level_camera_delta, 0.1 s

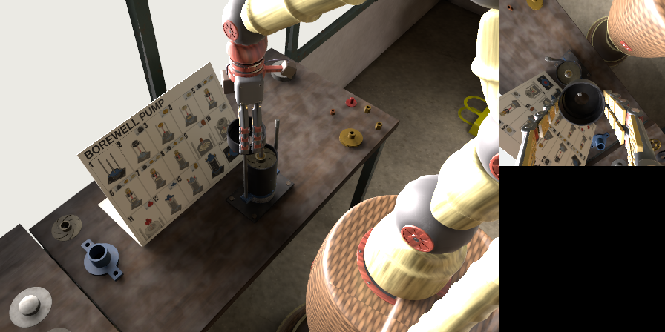R -10 736 634, -1 100 -1, 17 -1 -99, 84. Base. Camera 1060, 0 81 59, 100 1 0

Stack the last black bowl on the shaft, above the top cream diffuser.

R524511532501497499491 B500500500
